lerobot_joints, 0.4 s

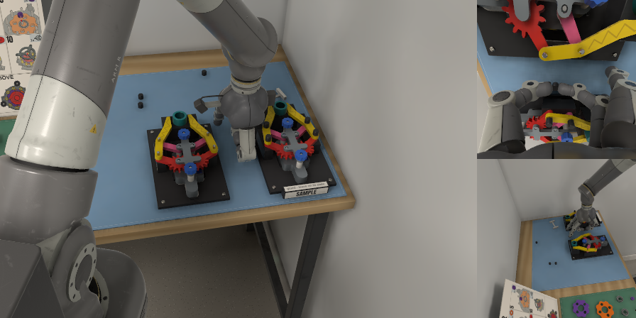R joints 7 41 -18 102 8 46 -68, 587 -187 834, 3 1 -100, 94 34 3, 8, tips 0 -19 157, 30 97 175, 0 12 159, -30 104 173. Torso joints 734. Base. Camera -263 -258 1658, 70 6 -71, 14 -99 5
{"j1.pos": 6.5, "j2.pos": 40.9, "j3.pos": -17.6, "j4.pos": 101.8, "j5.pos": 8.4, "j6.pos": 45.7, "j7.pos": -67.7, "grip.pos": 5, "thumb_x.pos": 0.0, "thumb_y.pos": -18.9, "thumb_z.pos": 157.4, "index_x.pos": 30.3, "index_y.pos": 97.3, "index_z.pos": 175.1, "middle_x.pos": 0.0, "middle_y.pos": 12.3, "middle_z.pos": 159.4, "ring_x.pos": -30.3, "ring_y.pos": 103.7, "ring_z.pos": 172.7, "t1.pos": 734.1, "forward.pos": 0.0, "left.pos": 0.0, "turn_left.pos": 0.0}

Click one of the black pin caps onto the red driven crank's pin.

{"j1.pos": -4.0, "j2.pos": 34.9, "j3.pos": -26.9, "j4.pos": 106.8, "j5.pos": 9.4, "j6.pos": 50.3, "j7.pos": -43.2, "grip.pos": 0, "thumb_x.pos": 0.0, "thumb_y.pos": -15.0, "thumb_z.pos": 155.4, "index_x.pos": 30.3, "index_y.pos": 94.9, "index_z.pos": 175.9, "middle_x.pos": 0.0, "middle_y.pos": 6.5, "middle_z.pos": 156.8, "ring_x.pos": -30.3, "ring_y.pos": 101.7, "ring_z.pos": 173.7, "t1.pos": 734.1, "forward.pos": -0.1, "left.pos": 0.0, "turn_left.pos": 0.0}
